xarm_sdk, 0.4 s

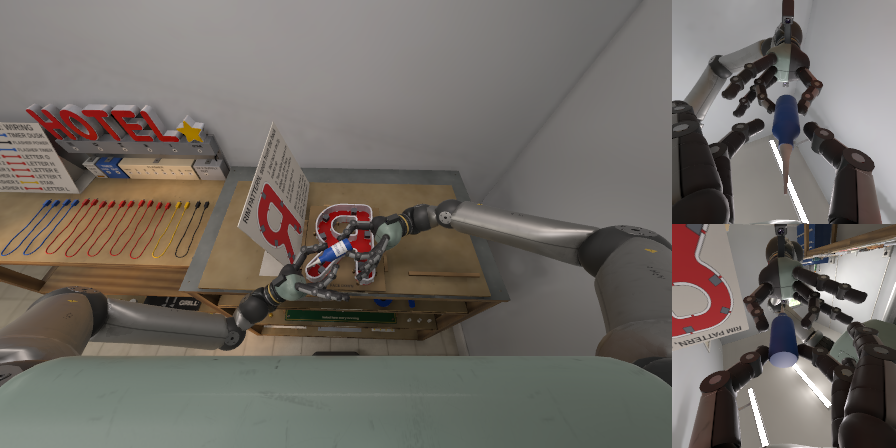R 406 -30 234, -43 90 8, -90 -43 2, 28, tips 0 -24 144, 23 77 145, 0 22 147, -23 78 145. L 379 22 216, 39 -82 43, 90 43 -1, 45, tips 0 32 145, 23 -100 131, 0 -31 147, -23 -102 129. Base. Head 0 55. Camera 127 0 729, 57 0 -82, 0 -100 0
right.set_servo_cartesian([406.5, -29.9, 234.3, 13.3, 85.1, 128.6])
right.set_gripper_position(191)
right.move_thumb(0.0, -24.4, 144.5)
right.move_index(23.0, 77.4, 144.8)
right.move_middle(0.0, 21.6, 146.6)
right.move_ring(-23.0, 77.5, 144.8)
left.set_servo_cartesian([379.1, 21.6, 216.1, -1.0, 64.7, -65.6])
left.set_gripper_position(306)
left.move_thumb(0.0, 32.3, 145.1)
left.move_index(23.0, -100.3, 131.3)
left.move_middle(0.0, -30.9, 147.2)
left.move_ring(-23.0, -102.5, 129.2)
base.move(0.0, 0.0, 0.0)
head.move(0.0, 55.0)

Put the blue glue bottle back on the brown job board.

right.set_gripper_position(93)
right.move_thumb(0.0, -15.4, 141.5)
right.move_index(23.0, 77.5, 144.7)
right.move_middle(0.0, 8.0, 141.9)
left.set_servo_cartesian([382.3, 15.5, 217.4, -1.0, 64.8, -65.6])
left.set_gripper_position(308)
left.move_thumb(0.0, 32.5, 145.1)
left.move_index(23.0, -103.4, 128.2)
left.move_middle(0.0, -31.0, 147.2)
left.move_ring(-23.0, -102.7, 129.0)
